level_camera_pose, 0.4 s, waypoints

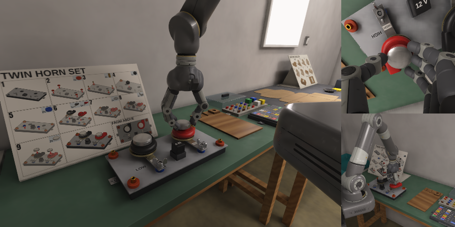R 44 225 537, -1 100 0, -99 -1 -14, 48, tips 0 -34 175, 30 26 177, 0 38 179, -30 26 177. Camera 327, 0 36 93, 100 0 0
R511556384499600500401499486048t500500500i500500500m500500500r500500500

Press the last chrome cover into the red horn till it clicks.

R511558384499600500401499486033t500510498m500485497r500501500
